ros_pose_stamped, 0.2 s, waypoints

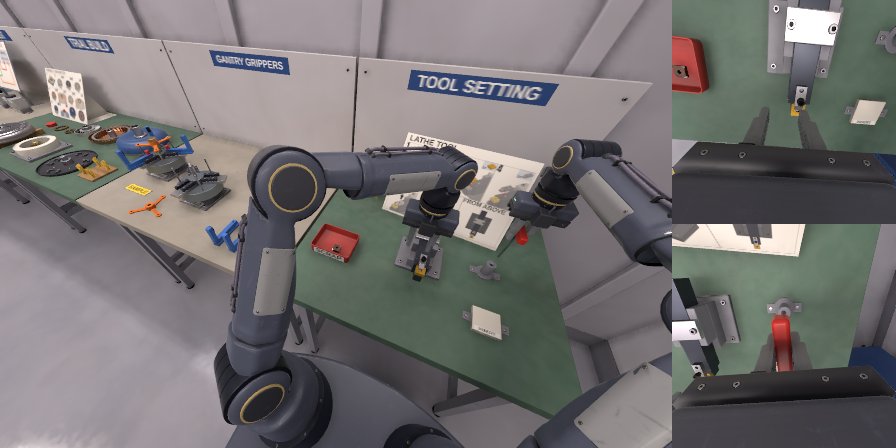R 589 -238 181, 0 0 -100, 4 -100 0, 17. L 470 -12 168, 0 0 -100, 1 -100 0, 38. Base. Camera 47 32 627, 63 29 -72, 41 -91 0
right_pose: {position: {x: 0.5893, y: -0.2380, z: 0.1814}, orientation: {x: 1.000, y: 0.022, z: 0.000, w: 0.001}}
right_gripper: {position: 0.0172}
left_pose: {position: {x: 0.4702, y: -0.0123, z: 0.1683}, orientation: {x: -1.000, y: -0.005, z: 0.002, w: 0.001}}
left_gripper: {position: 0.0379}
base: {forward: 0.0000, left: 0.0000, turn_left: 0.000}

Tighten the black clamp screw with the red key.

right_pose: {position: {x: 0.5778, y: -0.2180, z: 0.2216}, orientation: {x: 0.997, y: 0.075, z: -0.001, w: 0.001}}
right_gripper: {position: 0.0005}
left_pose: {position: {x: 0.4588, y: 0.0364, z: 0.1857}, orientation: {x: -1.000, y: -0.006, z: 0.003, w: 0.001}}
base: {forward: 0.0000, left: 0.0002, turn_left: 0.000}
